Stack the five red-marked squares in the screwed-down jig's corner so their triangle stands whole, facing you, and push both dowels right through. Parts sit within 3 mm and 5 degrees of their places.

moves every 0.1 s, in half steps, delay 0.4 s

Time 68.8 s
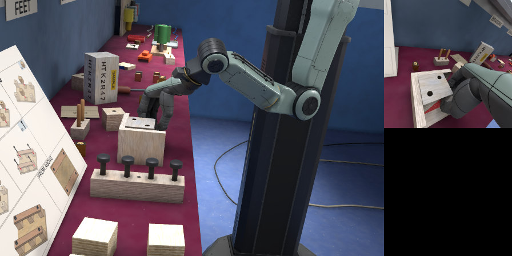C521 R484603511485597483427500569027t519533649i527579650m505579650r484579645e588580540

Rt502502500
R500500500i500499499
R506496506
R512488512t502502500
R512472514502500498500i500499500
R510456512504500496500t500499500i500500501
R504440508506498494500t499499500
R494434506508498492500
R472450512508494492500
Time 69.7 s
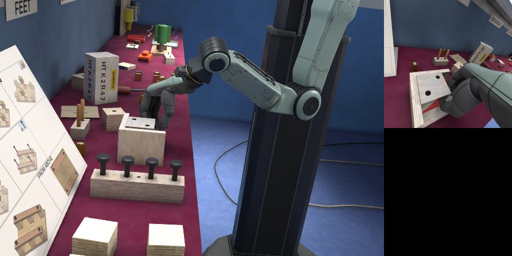C521 R485601512485597484427500569025t520534649i527578649m505579650r484579645e588581540

R450472519506486494500
R428488527506482496500
R412494531506478496500
R406496533506476496500
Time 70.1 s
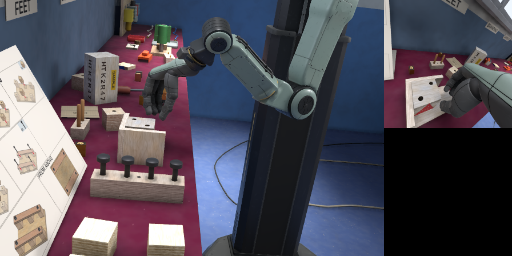C521 R484587515490599489426500567026t520534649i527578650m505579650r484579645e579578536

R404496535506476498500
R406498535506478498500
R406498535506478498500
R406496533506476500500
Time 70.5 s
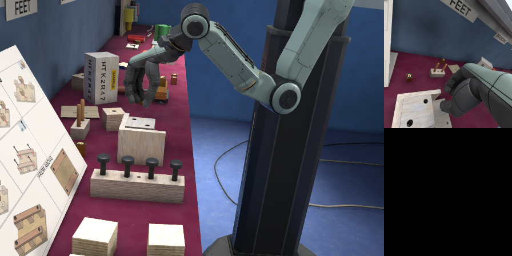C521 R468585521495600492417501556026t520534649i527578650m505579650r484579645e565574536

R410498533506478500500
R424512527506482502500
R442526519504486502500
R468536512502492502500
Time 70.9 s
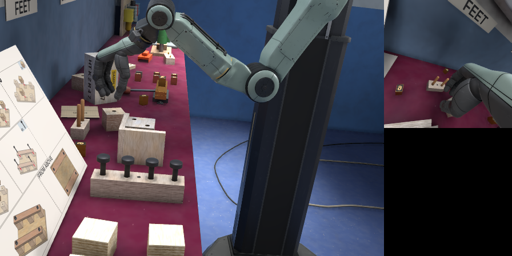C521 R447585529500600496408502540026t520534649i527578650m505579650r484579645e550566538

R488538504
R500540500
R500534498500500502500
R500520498
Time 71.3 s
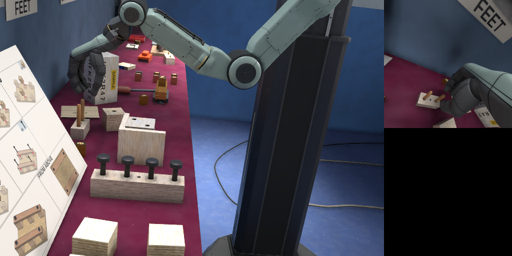C521 R431589535501600500404501527026t520534649i527578650m505579650r484579645e541561541

R500510500
R502504500
hold
hold
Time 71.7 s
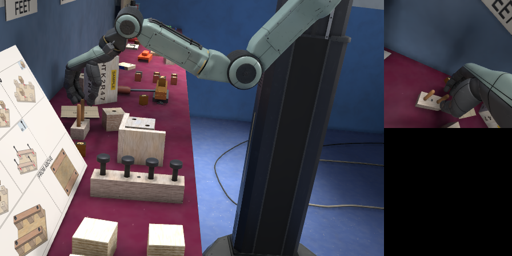C521 R431596535500600500404500527026t520534649i527578650m505579650r484579645e543562541

hold
Rt500506501i501496500m499495500
hold
Rt500507500i500496500m500495500
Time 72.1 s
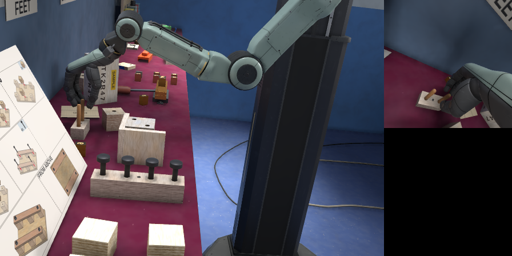C521 R431597535500600500404500527026t520534649i527578650m505579650r484579645e544563541

Rt501509499i500495500m501494499
Ri500495499m501494498
Ri500494499m500494498
Rt500501500i499494498m500494498
Rt499502500i499494499
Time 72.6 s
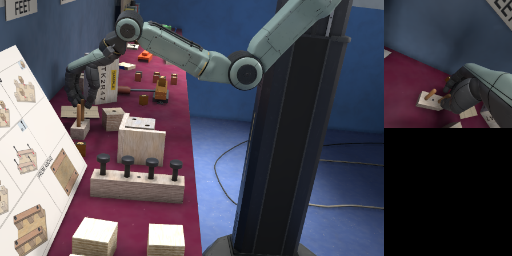C521 R431597535500600500404500527011t520542649i528573650m505572649r484579645e544563541

Rt499504499i500494498m500494498
Rt499506498i500494498m500494498
Rt499508498i500492497
Rt498509497i499493497m501493497
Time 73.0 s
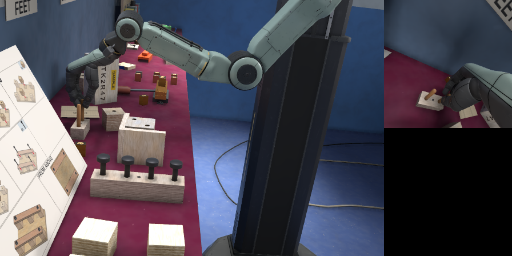C521 R431597535500600500404500527002t521545649i527567649m505566648r484579645e544563541

R500498500i499493497m501493496
R500490500
R500482500
R502472500t497503499i500499499
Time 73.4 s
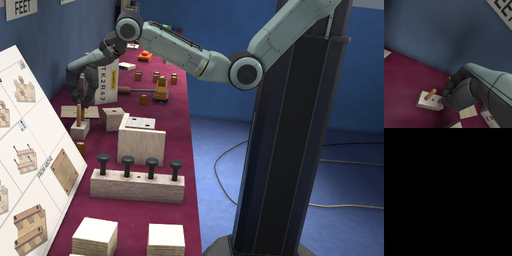C521 R431597535500600500404500527000t520545649i528562647m505564648r484579645e544563541

R502462500t497504499i500498499
R500456500t497506498
R500456500500498500500t497509498i500497500
R500460500t498511497i500496500
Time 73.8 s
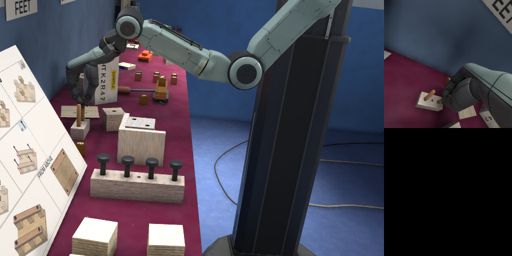C521 R431594535500600500404500527000t520545649i527561647m505564647r484579645e543562541

R500470500t498513496
R500482500
R500492500
hold
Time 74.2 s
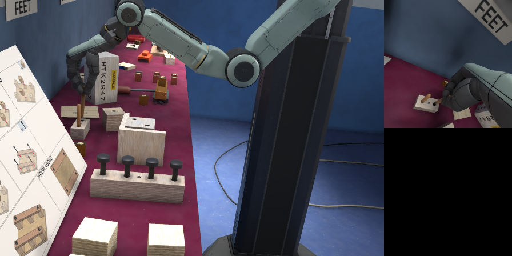C521 R431584535500600500404500526000t519544649i527560647m505564647r484579645e540560541

hold
hold
R500486500
R500472500
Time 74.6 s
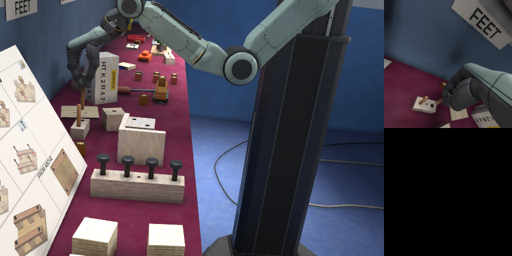C521 R431581535500600500404500526000t519546649i528560648m505565647r484579645e539559541

R502454500
R506444498
R518456486500498500500
R536476472500494498500
R556490457500490498500
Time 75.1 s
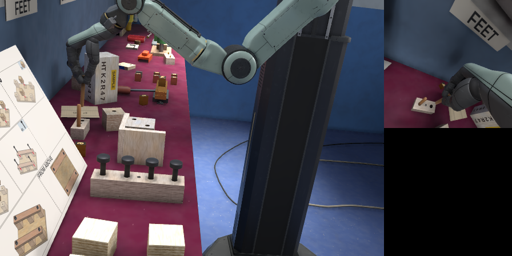C521 R431577535500600500404500526000t519546649i528560648m505565647r484579645e538558541

R573496443500488498500
R581502439500486498500
R583502437500486498500
R583502437500486496500
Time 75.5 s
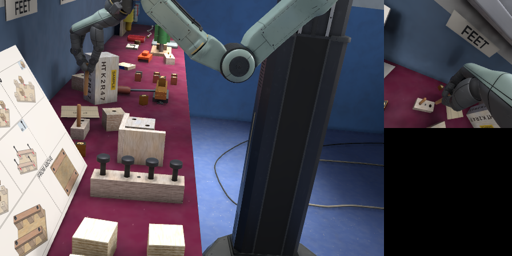C521 R437568531500600500403500523000t519546649i528560648m505565647r484579645e540559538

R583502437498486496500
R583500437498486496500
R581500437500486498500
R573502443500486498500
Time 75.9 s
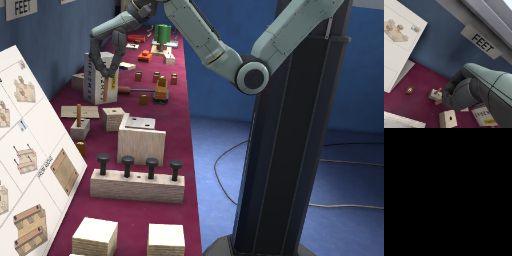C521 R455568517500600500401500513000t519546649i528560648m505565647r484579645e551566534

R562506453500488496500
R544510466498492496500
R528514478498496498500
R514514488
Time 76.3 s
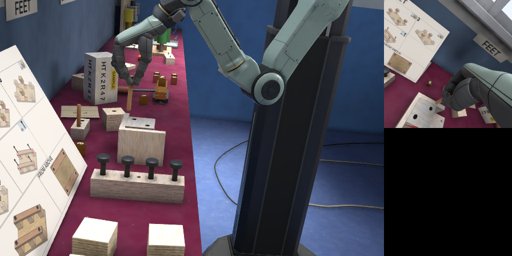C521 R473568503501600500400501503000t519546649i528560648m505565647r484579645e561571530

R506508496500498498500
hold
hold
hold
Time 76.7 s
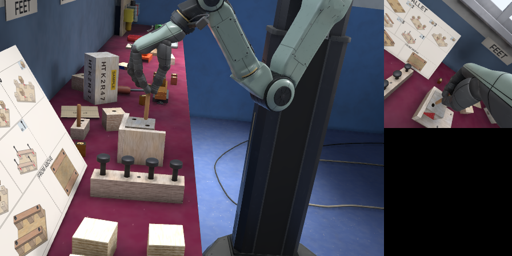C521 R482571496502600499400502497000t519546649i528560648m505565647r484579645e566573530

R500506500
R502510500
R502512500
R500510500
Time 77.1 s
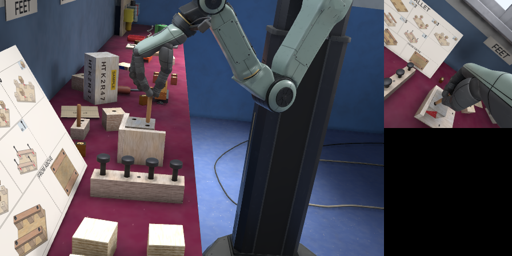C521 R482571496503600499400503497000t519546649i528560648m505565647r484579645e566573530

R500510500
R500512500
R500514500
R500518500
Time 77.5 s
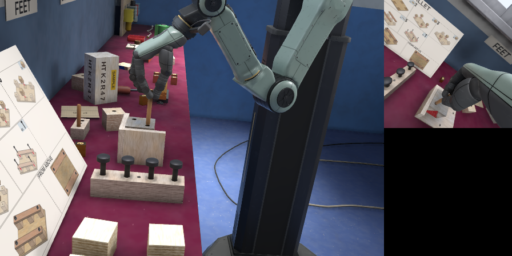C521 R482573496503600499400503497000t519546649i528560648m505565647r484579645e567574530

R500520500
R500520500
R502520500
R502518500
